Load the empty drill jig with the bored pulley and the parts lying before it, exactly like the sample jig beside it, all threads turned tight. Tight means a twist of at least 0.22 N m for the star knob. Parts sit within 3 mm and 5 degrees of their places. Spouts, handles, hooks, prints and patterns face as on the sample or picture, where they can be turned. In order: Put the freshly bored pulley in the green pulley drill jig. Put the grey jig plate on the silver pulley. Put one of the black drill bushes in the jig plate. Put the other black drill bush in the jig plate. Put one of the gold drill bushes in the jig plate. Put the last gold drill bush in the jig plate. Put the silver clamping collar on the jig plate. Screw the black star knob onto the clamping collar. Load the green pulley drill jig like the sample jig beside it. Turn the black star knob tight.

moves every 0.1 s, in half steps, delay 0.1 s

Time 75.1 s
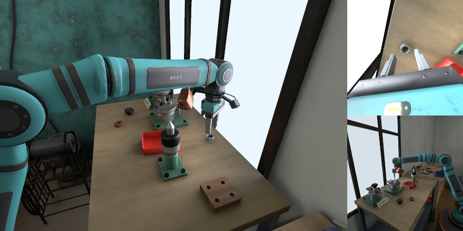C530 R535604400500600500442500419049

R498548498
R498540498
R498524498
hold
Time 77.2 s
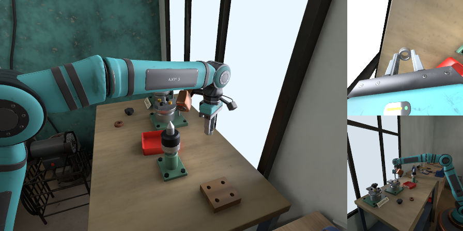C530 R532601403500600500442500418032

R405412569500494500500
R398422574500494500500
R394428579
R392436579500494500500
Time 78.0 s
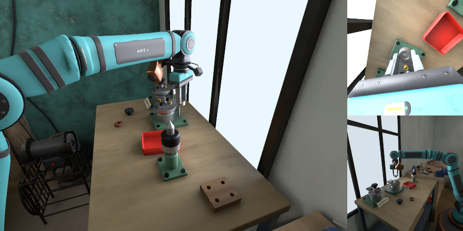C530 R502579426500600500447500415032

R409468567500496500500
R433486548
R457500529
R478506515
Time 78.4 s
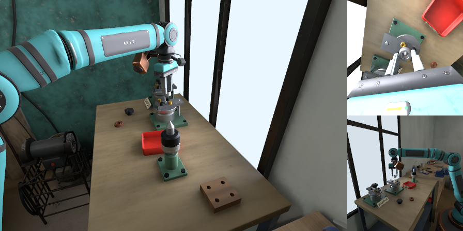C530 R489575436501600500448500414032

hold
hold
hold
hold
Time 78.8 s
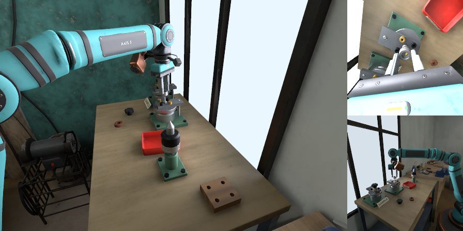C530 R487576438500600500449500414032

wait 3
R498508496
R498518496
R498532496
R498538496
R498538498
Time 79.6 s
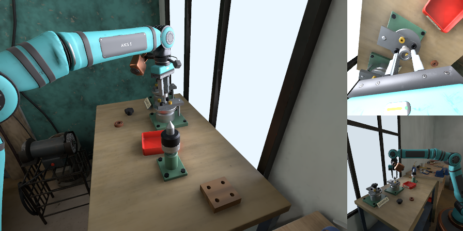C530 R487579437500600500449500414032

R498530498
R498524498
R498518498
hold
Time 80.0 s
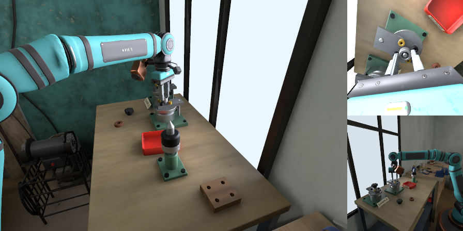C530 R487584437500600500449500414032

hold
hold
hold
R498498498502498502513
hold
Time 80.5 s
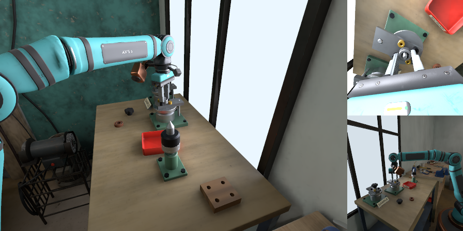C530 R487586437500600500449500414032

hold
R498498498500500500500
hold
hold
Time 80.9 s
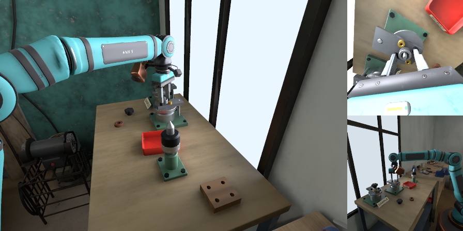C530 R487586437500600500449500414045

hold
R498488498
R494478499
R478474505500496500500
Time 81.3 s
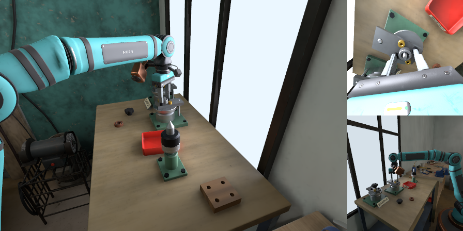C530 R487585437500600500449500414045

R457476513500492500500
R427488527500484500500
R402500537500478500500
R382512546500472500500
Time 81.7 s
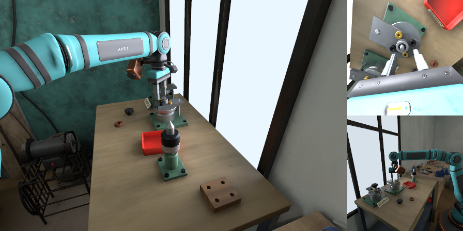C530 R479583441500600500455500411045

R375522549500470500519
R373528551500468500500
R371532551502468500500
R373536549502468500500
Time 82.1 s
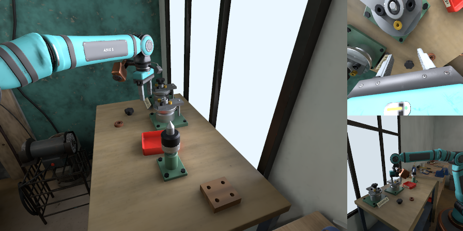C530 R460587448500600500470500405064

R375542547502468500500
R390552541500470500500
R407560535500474502500
R438556523500480502500
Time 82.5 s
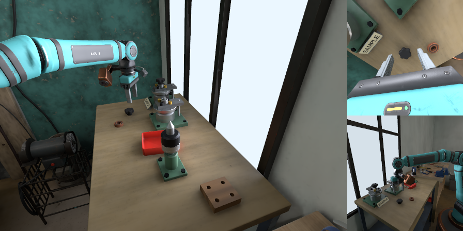C530 R442595455501600500485500401064

R463544512
R482528504
hold
R496504498500498500500
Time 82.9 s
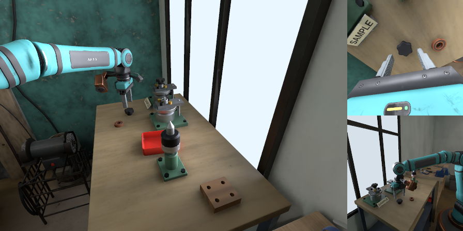C530 R438601457500600500491500400064

hold
hold
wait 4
R500510500
R502522500
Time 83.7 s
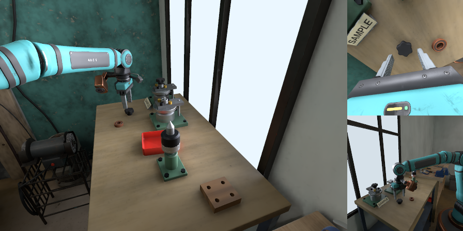C530 R438601457500600500491500400064

R502538500
R502546500
R500544498
R498538498
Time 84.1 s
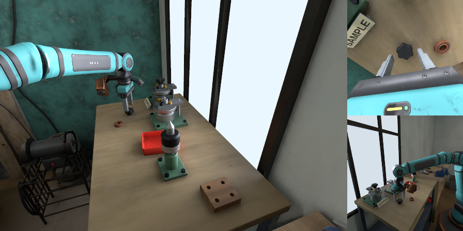C530 R439607457500600500491500400064

R498526498
R498512498
hold
hold
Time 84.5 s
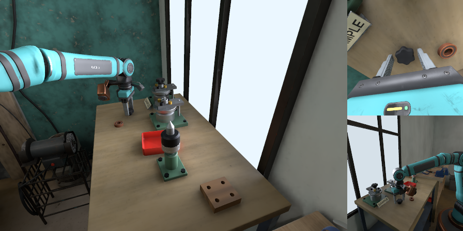C530 R439611457500600500491500400064

R498496498500500500460
R498498498500500500460
R498498498500500500460
R498498498500500500490
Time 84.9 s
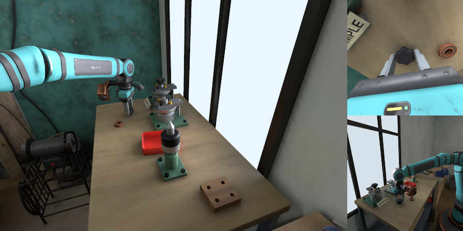C530 R439611457500600500491500400047

R498498498500500500490
R498498498500500500490
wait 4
R498486498
R500470498
R509442495500494500500
R523418489502488500500
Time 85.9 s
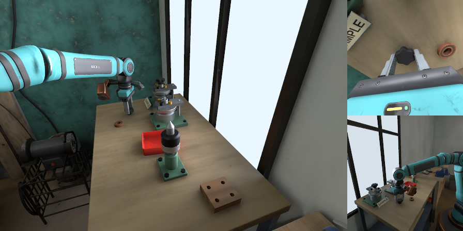C530 R439608457500600500492500400047

R548400478502482500500
R573394467500476500500
R596398457500474498500
R609406451500472498500
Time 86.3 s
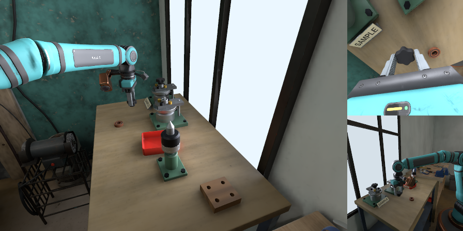C530 R448593453499600500503501400047

R619416448500472498500
R623420448500470498500
R627428447500470498500
R627432445500472498500
